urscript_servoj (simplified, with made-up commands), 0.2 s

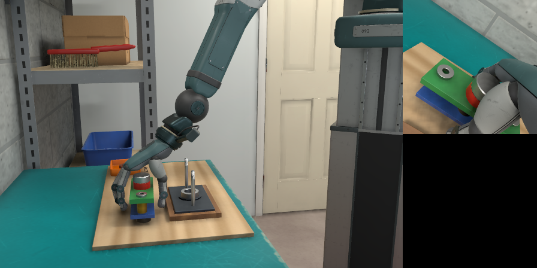R joints 39 85 68 -13 18, 587 -398 30, 16 10 -98, 60 -80 1, 64, tips 15 7 124, 24 86 126, 6 86 125. Torso joints 855. Base. Camera 1235 104 350, -86 -47 -21, -48 88 -1
servoj([0.6840, 1.4869, 1.1893, -0.2187, 0.3122])
rq_move(85)
set_thumb([0.015, 0.007, 0.124])
set_index([0.024, 0.086, 0.126])
set_middle([0.006, 0.086, 0.125])
set_torso([0.855])
set_base([0.000, 0.000, 0.0000])

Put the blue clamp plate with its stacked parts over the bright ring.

servoj([0.6841, 1.4861, 1.1905, -0.2196, 0.3122])
rq_move(101)
set_thumb([0.015, 0.012, 0.124])
set_index([0.024, 0.082, 0.126])
set_middle([0.006, 0.081, 0.125])
set_base([0.000, 0.000, -0.0001])
